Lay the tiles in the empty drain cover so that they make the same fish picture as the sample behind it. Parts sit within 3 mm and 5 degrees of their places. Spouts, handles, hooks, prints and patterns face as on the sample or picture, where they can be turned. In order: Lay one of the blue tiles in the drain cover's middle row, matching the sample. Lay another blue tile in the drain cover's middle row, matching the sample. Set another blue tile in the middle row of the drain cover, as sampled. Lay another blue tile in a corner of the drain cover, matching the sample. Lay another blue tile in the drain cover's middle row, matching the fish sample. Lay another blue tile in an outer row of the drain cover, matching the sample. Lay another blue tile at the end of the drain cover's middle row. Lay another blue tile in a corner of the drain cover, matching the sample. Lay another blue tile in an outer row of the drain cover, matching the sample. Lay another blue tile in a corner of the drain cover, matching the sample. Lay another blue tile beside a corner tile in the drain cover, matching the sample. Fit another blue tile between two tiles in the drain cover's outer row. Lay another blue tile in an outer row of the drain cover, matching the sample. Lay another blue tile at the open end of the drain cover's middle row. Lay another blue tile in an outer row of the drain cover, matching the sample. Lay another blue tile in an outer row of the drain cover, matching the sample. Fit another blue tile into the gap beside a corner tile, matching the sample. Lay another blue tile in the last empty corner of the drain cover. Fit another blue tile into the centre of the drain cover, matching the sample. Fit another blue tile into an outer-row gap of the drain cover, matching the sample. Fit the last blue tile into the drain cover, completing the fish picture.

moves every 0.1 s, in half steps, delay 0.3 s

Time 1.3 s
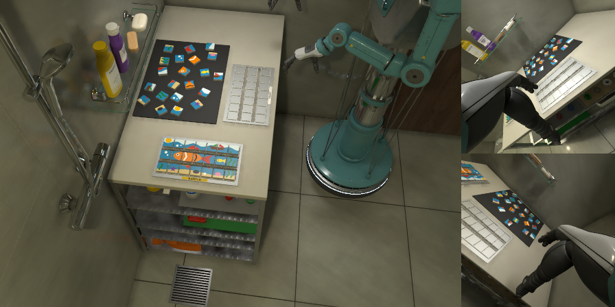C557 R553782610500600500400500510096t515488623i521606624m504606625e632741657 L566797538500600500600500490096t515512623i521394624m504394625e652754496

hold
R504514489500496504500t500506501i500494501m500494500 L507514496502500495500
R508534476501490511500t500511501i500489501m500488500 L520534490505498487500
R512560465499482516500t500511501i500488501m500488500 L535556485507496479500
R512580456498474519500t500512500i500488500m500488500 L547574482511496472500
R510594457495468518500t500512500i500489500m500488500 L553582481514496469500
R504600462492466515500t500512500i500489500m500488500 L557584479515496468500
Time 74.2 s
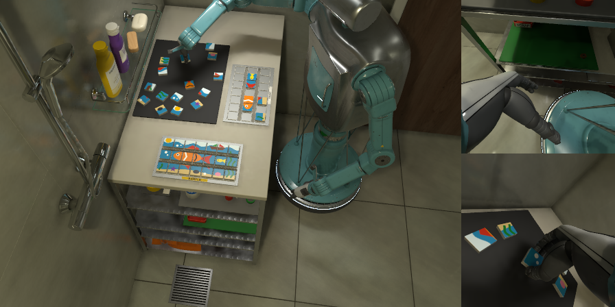C557 R448838595499600500471499596036t515521625i521572626m504572626e508768616 L582936484524575562581450529096t515512623i521394624m504394625e640835467

R572500420499466498500e495490480
R570500421499466498500e493494477
R571502423499466498500e493500472
R571500423499466498500e492500466
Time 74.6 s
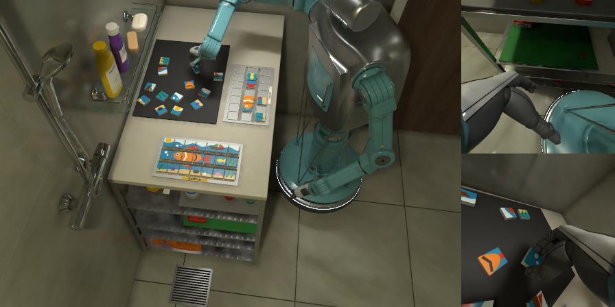C557 R463838578500600500448500585035t515521625i521572626m504572626e509766617 L582936484524575562581450529096t515512623i521394624m504394625e640835467

R570498421500466500500e492500457
R571500423500464500500e492502453
R571500423499464498500e494502447
R571502423499466498500e496504442
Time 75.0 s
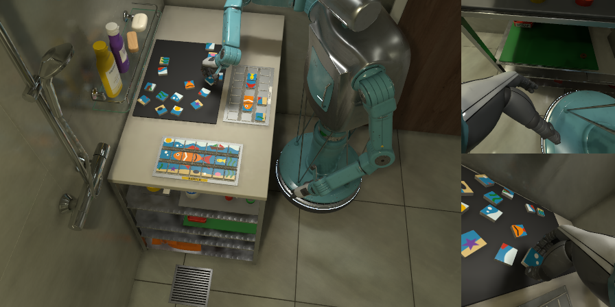C557 R478838562500600500428500570035t515521625i521572626m504572626e507765611 L582936484524575562581450529096t515512623i521394624m504394625e640835467

R570500421500466500500e498504436
R570500421500466500500e501506433
R570504421499466498500e504508431
R570510424499466498500e507508432
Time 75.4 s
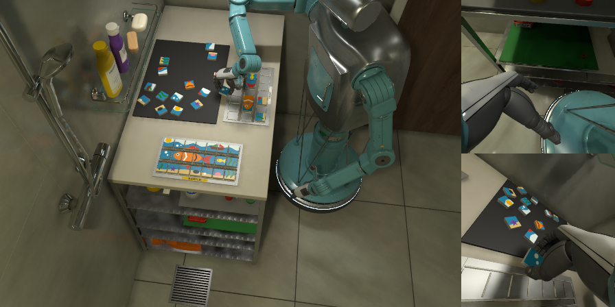C557 R493838545500600500413500549035t515521625i521572626m504572626e506765600 L582936484524575562581450529096t515512623i521394624m504394625e640835467

R559522438500468500500
R544530454500472500500
R523522475499482498500
hold
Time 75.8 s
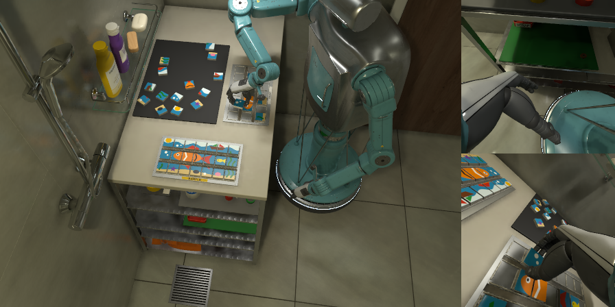C557 R508839529500600500403500526035t515521625i521572626m504572626e507767585 L582936484524575562581450529096t515512623i521394624m504394625e640835467

R500502500
hold
hold
R499510498500498500500
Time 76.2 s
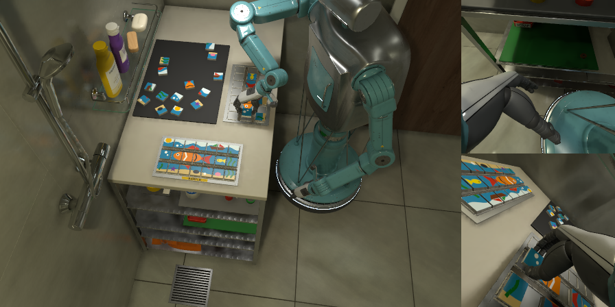C557 R514843522500600500401500512035t515521625i521572626m504572626e508770580 L582936484524575562581450529096t515512623i521394624m504394625e640835467

R498520496
R499524498
R499520498
R500514500
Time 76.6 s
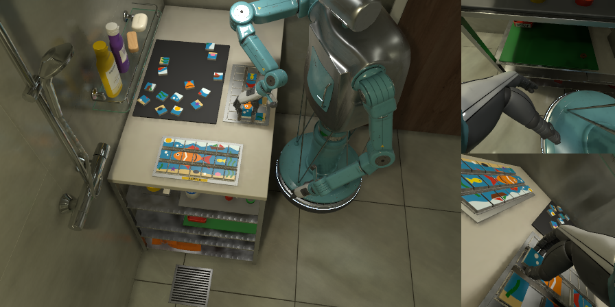C557 R514845522501600500401501512035t515521625i521572626m504572626e508770580 L582936484524575562581450529096t515512623i521394624m504394625e640835467

hold
hold
Rt501509498i500495499m500496499
R500504500t500503500i500498500m500499500
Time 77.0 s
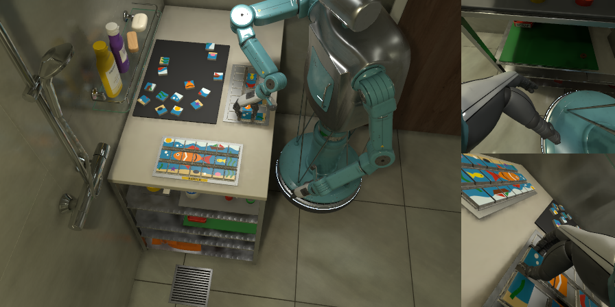C557 R514848522500600500401500512035t515521625i521572626m504572626e508773579 L582936484524575562581450529096t515512623i521394624m504394625e640835467

R500502500t500499500i500501500m500501500
R500498500t500499500i500502500m500502500
R500480500t500499500i500502500m500502500
R497460504t500498500i500503500m500503500e496470506
R481452516t500497500i500503500m500503500
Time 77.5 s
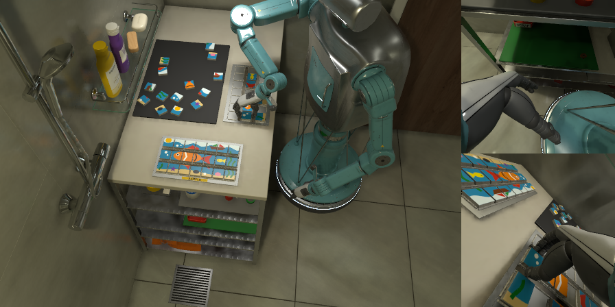C557 R514848522500600500401500511038t515520625i521573626m504573626e508773579 L582936484524575562581450529096t515512623i521394624m504394625e640835467

R459458534t500498500
R438472555
R421484570500498500500e492472593
R414492575e498474597
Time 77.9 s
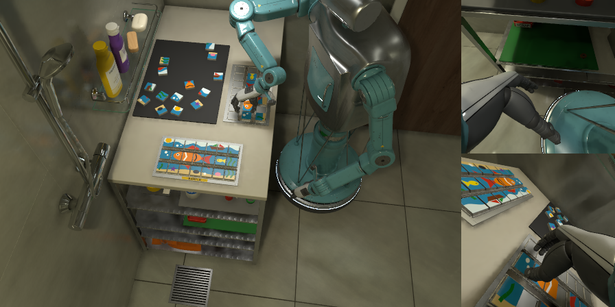C557 R511840524500600500401500511043t515517625i521576626m504576626e507768582 L582936484524575562581450529096t515512623i521394624m504394625e640835467

R413496576e505482593
R413500576e511488586
R413500576
R414500575
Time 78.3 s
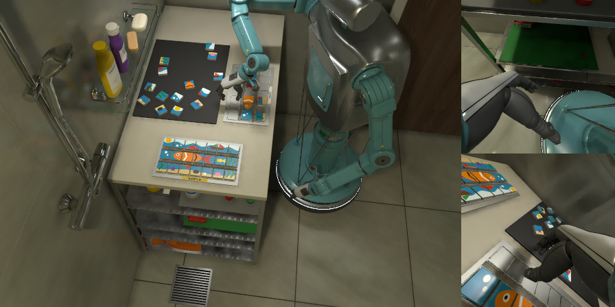C557 R495837538501600500401501510044t515517625i521577626m504577626e506762600 L582936484524575562581450529096t515512623i521394624m504394625e640835467

R413500576
R412500574e519494557
R414500574e518494545
R414500575e516498537
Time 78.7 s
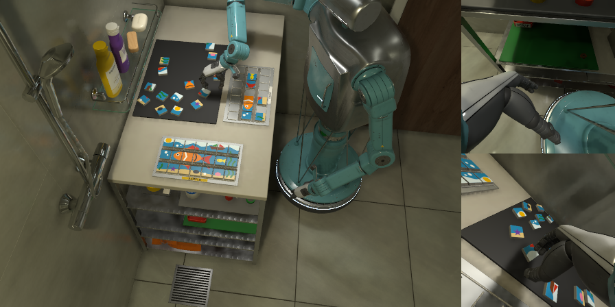C557 R477837554501600500401501511044t515517625i521577626m504577626e509761618 L582936484524575562581450529096t515512623i521394624m504394625e640835467

R413500576e516500532
R413500576e511504522
R414500574501498502500e507506514
R414502575e504508507
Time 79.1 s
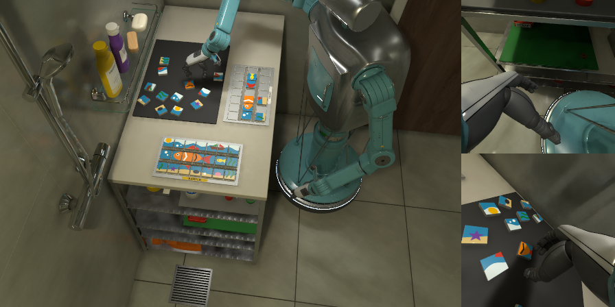C557 R458837570501600500401501511044t515517625i521577626m504577626e512760628 L582936484524575562581450529096t515512623i521394624m504394625e640835467

R414500575e499510498
R414504575e493516486
R414508571e486524471
R428520562e485532465
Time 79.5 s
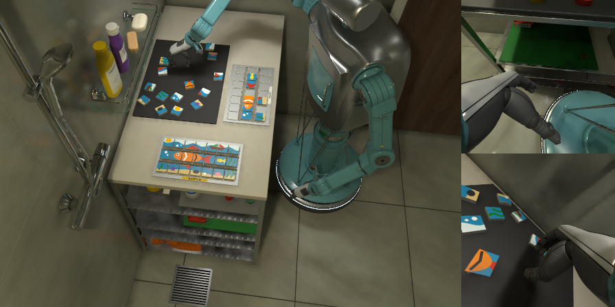C557 R440837586501600500400501510044t515517625i521577626m504577626e514761631 L582936484524575562581450529096t515512623i521394624m504394625e640835467

R447530546
R472524525
hold
hold
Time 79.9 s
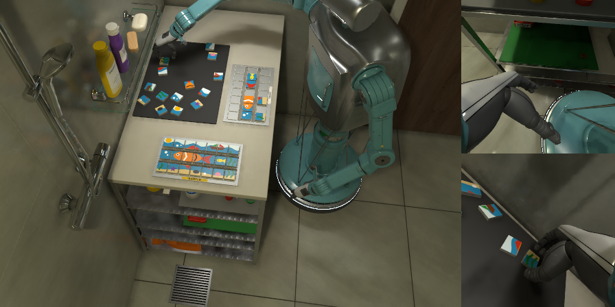C557 R424840600501600500400501510044t515517625i521577626m504577626e511766626 L582936484524575562581450529096t515512623i521394624m504394625e640835467

R500500500
hold
hold
R498512496500498500500t500498500i500502500m500502500
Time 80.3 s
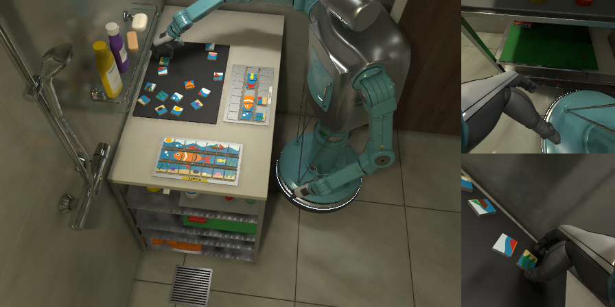C557 R421842602500600500400500510044t515517625i521577626m504577626e510770623 L582936484524575562581450529096t515512623i521394624m504394625e640835467

R497522495
R496526497500498500500
R499522498
R500512500
R500504500
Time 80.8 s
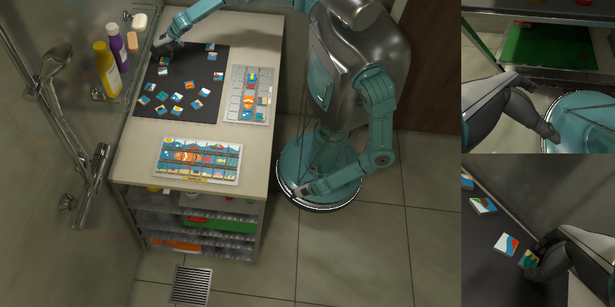C557 R421845602500600500400500509047t515516625i521578626m504578626e510771621 L582936484524575562581450529096t515512623i521394624m504394625e640835467

hold
hold
Rt500506500i500494500m500494500
R500502500
Rt500506500i500494500m500494500
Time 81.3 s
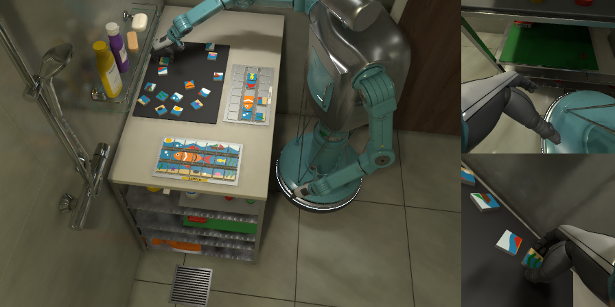C557 R421848601500600500400500508048t515515625i521578626m504578626e510773620 L582936484524575562581450529096t515512623i521394624m504394625e640835467

Rt500506500i500494500m500494500
Rt500503499i500497499m500499499
Rt501507499i500496499m500498499
Rt501511497i500494498m500498498
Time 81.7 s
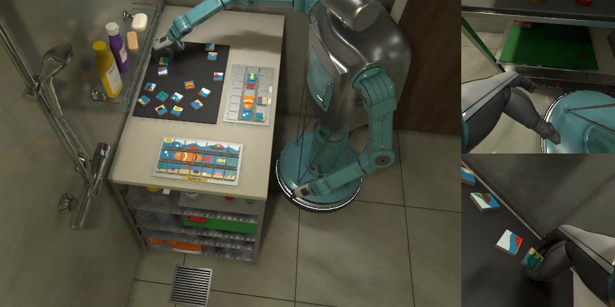C557 R421848601500600500400500508037t515520625i521572626m504572626e510774620 L582936484524575562581450529096t515512623i521394624m504394625e640835467

Rt501512498m500497499
Ri499492499m500496499
R500498500
R500488500
R500470500
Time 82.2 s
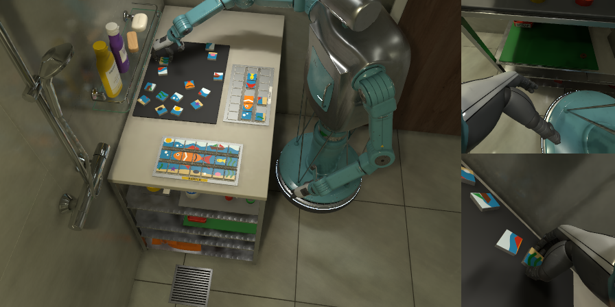C557 R421848601500600500400500508036t515521624i521572625m504572625e510774620 L582936484524575562581450529096t515512623i521394624m504394625e640835467

R506460499500492500500
R517458498500480500500
R532468498500470500500
R544478494499464498500
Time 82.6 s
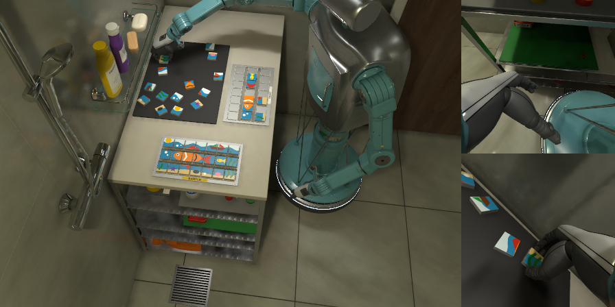C557 R421844601500600500400500508036t515521624i521571626m504572625e510772621 L582936484524575562581450529096t515512623i521394624m504394625e640835467

R550488493499460498500e526484554
R552494492498460501500e527490551
R552498492498462501500e530494548
R552500492499462498500
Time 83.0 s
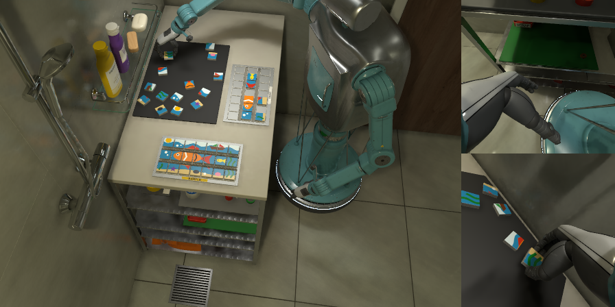C557 R428838601500600501401500485036t515521625i521571626m504572625e514767631 L582936484524575562581450529096t515512623i521394624m504394625e640835467

R553500494499460498500
R553500494499460498500
R552500492500462500500
R552500492500462500500
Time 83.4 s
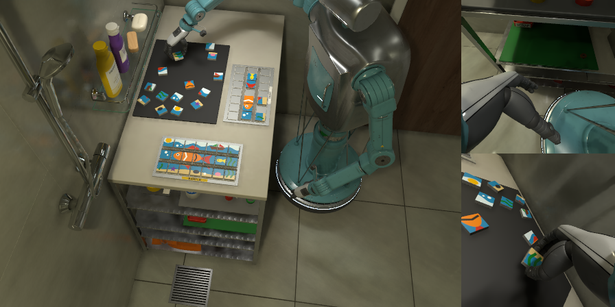C557 R439838599500600500409500458036t515521624i521571626m504572625e520766641 L582936484524575562581450529096t515512623i521394624m504394625e640835467

R552500492499460498500
R552500492499460498500
R552500492500460500500t500511498
R553500494500462500500
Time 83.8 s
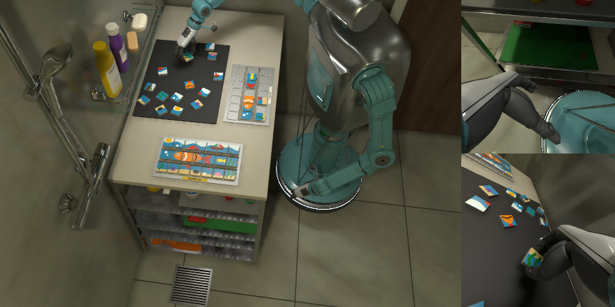C557 R450838598500600500425500434036t515521625i521571626m504572625e526767648 L582936484524575562581450529096t515512623i521394624m504394625e640835467

R553500494500462500500
R552500492500460500500
R552500492501460497500
R550500493501460497500
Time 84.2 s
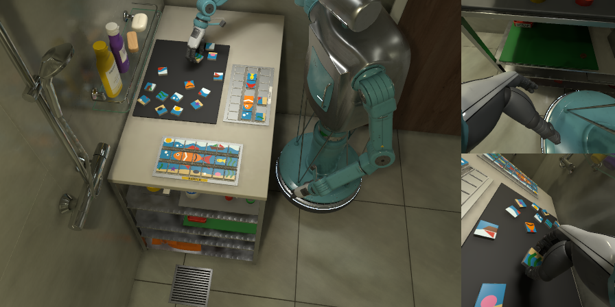C557 R461838596499600500446500416036t515521624i521571626m504572625e530768652 L582936484524575562581450529096t515512623i521394624m504394625e640835467

R550502493500462500500e508496507
R550500493500462500500
R552500492500462500500
R553500494499460498500
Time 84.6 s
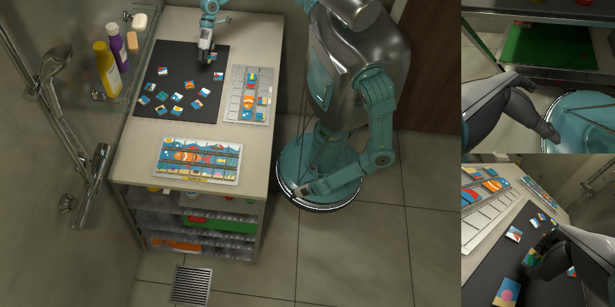C557 R472838595500600500473500404036t515521624i521571626m504572625e533769655 L582936484524575562581450529096t515512623i521394624m504394625e640835467

R553500494499460498500
R552500492500462500500
R552500492500462500500
R552500492500462500500
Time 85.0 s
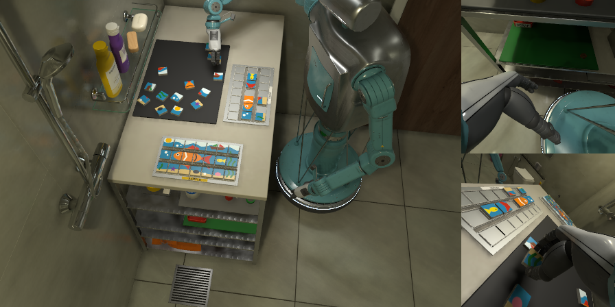C557 R483838593500600500501500400036t515521624i521571626m504572625e535769656 L582936484524575562581450529096t515512623i521394624m504394625e640835467

R552500492501462497500
R552500492501460497500
R552500492500460500500
R552500492500462500500
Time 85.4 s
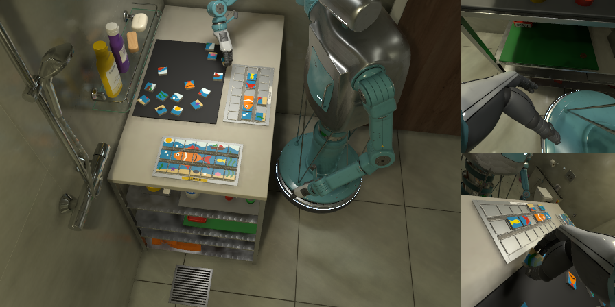C557 R494838592499600500529500404036t515521624i521571626m504572625e536769657 L582936484524575562581450529096t515512623i521394624m504394625e640835467

R551500495500462500500e496494497
R550500493500460500500
R552498492500462500500
R552500492501462497500
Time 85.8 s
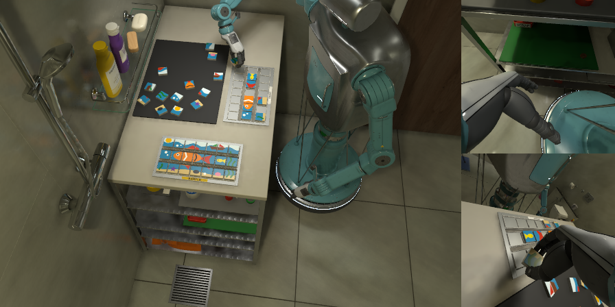C557 R505838590500600500555500416036t515521624i521571626m504572625e536769657 L582936484524575562581450529096t515512623i521394624m504394625e640835467

R552500492501462497500
R552500492500460500500
R552498492500462500500
R553498494500462500500
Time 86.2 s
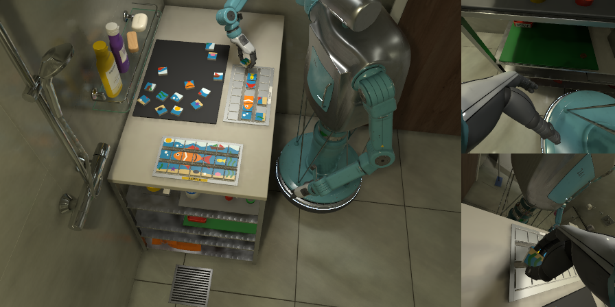C557 R516838589500600500576500435036t515521624i521571626m504572625e535769656 L582936484524575562581450529096t515512623i521394624m504394625e640835467

R552502492499462498500
R550506493499462498500
R546516493500462500500
R538528495500464500500e475508477
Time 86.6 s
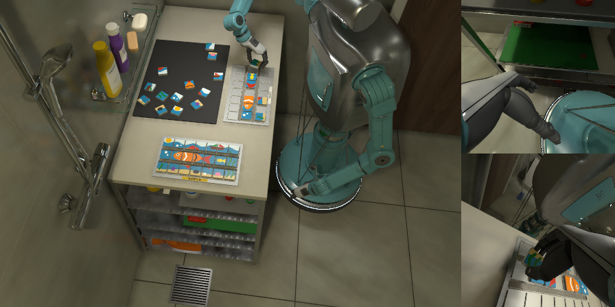C557 R527838587500600500591500459036t515521624i521571626m504572625e533769655 L582936484524575562581450529096t515512623i521394624m504394625e640835467

R525528497499474498500
R511514499500488500500
hold
hold
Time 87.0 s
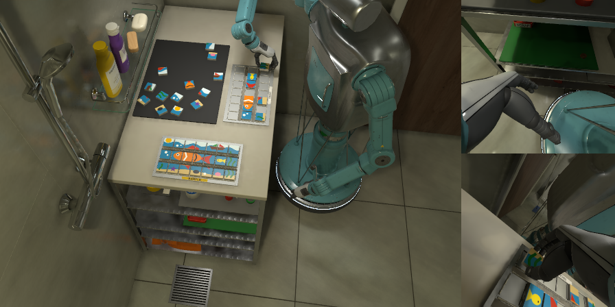C557 R536842586500600500599500485036t515521624i521571626m504572625e529771651 L582936484524575562581450529096t515512623i521394624m504394625e640835467

hold
R497512499
R498522501500498500500
R500526500
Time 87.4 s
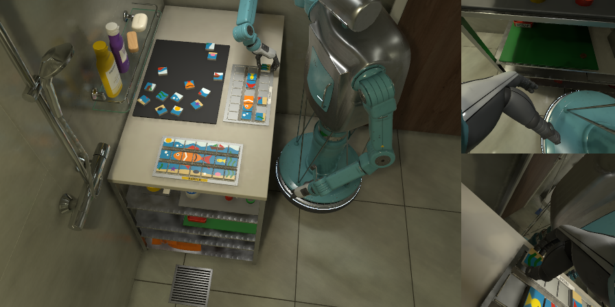C557 R537843586500600500599500488036t515521624i521571626m504572625e528772650 L582936484524575562581450529096t515512623i521394624m504394625e640835467

R500522500
R500512500
R500504500
hold
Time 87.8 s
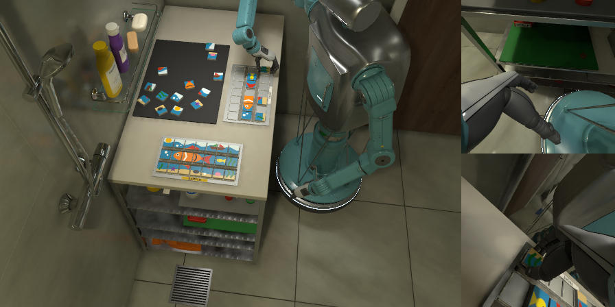C557 R537847586500600500599500488036t515521624i521571626m504572625e527773649 L582936484524575562581450529096t515512623i521394624m504394625e640835467

hold
R500502500t500506499i500496499m500498500
R500504500t500501500i500499500m500500501
Rt500499500i500501500m500501500
R500498500t500498500i500502500m500502500
R500478500t500498500i500503500m500503500
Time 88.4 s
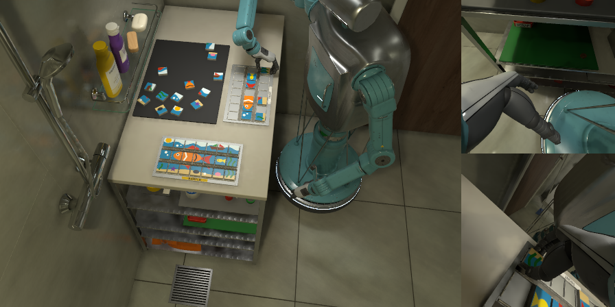C557 R537848586500600500599500488036t514521624i521571626m504572625e527774649 L582936484524575562581450529096t515512623i521394624m504394625e640835467

R497460499500502500500t500497500i500503500m500503500
R487464502500514500500i500504500
R474480502500524500500t501499500i500502500
R460486504500532500500
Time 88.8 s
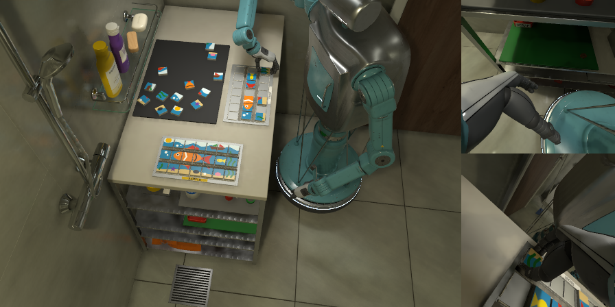C557 R537847586500600500599500488040t514519625i521574626m504574625e527773649 L582936484524575562581450529096t515512623i521394624m504394625e640835467

R448482503500536500500
R445480505500538500500
R445482505500538500500
R445484505500538500500
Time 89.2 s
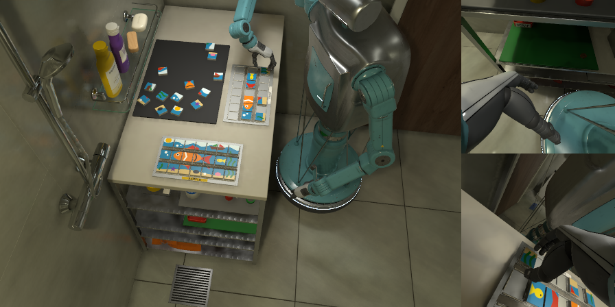C557 R532841587500600500596500473045t515517625i521577626m504576625e530771652 L582936484524575562581450529096t515512623i521394624m504394625e640835467

R444486503500538500500e504488505
R444486503500538500500
R445486505500538500500
R445488505500536500500
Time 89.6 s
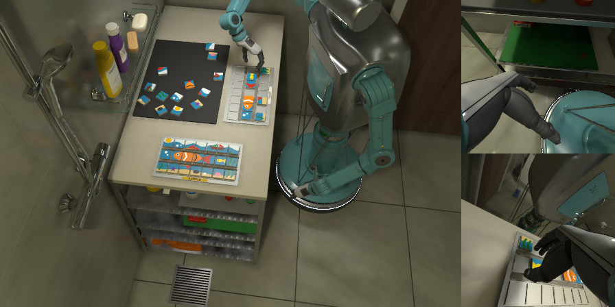C557 R520837587500600500585500448045t515517625i521577626m504576625e532770654 L582936484524575562581450529096t515512623i521394624m504394625e640835467

R445490505501536502500
R444490503501538502500
R445490505500538500500
R445492505500538500500
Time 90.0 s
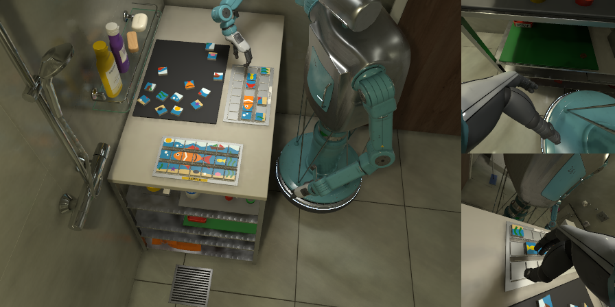C557 R508834588501600500568499427045t515517625i521577626m504576625e533768655 L582936484524575562581450529096t515512623i521394624m504394625e640835467

R445492505500536500500
R444492503501536502500
R444494503501538502500
R445496505500538500500
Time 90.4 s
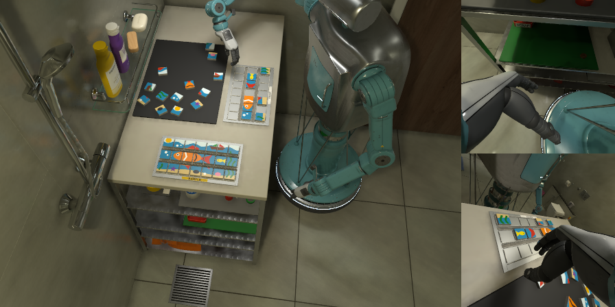C557 R496832589501600500545500411045t515517625i521577626m504576625e533768655 L582936484524575562581450529096t515512623i521394624m504394625e640835467

R445496505500538500500e496492495
R445496502501538502500
R448498503501536502500
R455500504500534500500
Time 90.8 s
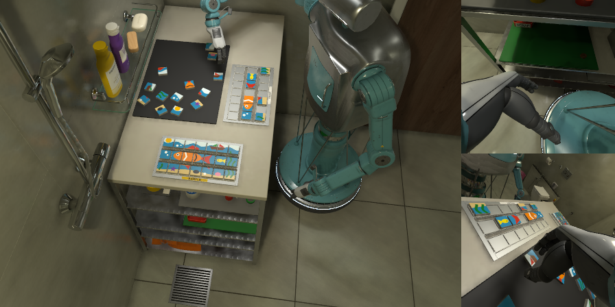C557 R485831590501600500519500402045t515517625i521577626m504576625e532768654 L582936484524575562581450529096t515512623i521394624m504394625e640835467

R466500503498530501500
R480500501499520503500
R494500501
hold
